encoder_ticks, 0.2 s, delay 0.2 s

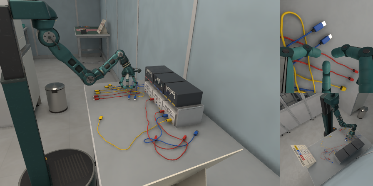R joints 0 30 97 -25 -99 162, 519 -111 57, -27 -45 -85, -96 10 25, 26, tips 0 -22 137, 18 11 136, -18 11 137. Torso joints 604. Base. Camera -51 -1184 596, 48 77 -42, 86 -52 3
2047,2393,3148,1765,922,3897,26,0,-22,137,18,11,136,-18,11,137,604,0,0,2048

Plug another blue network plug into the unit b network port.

2093,2462,2957,1734,1002,3937,26,0,-21,137,18,10,137,-18,11,136,604,0,0,2048
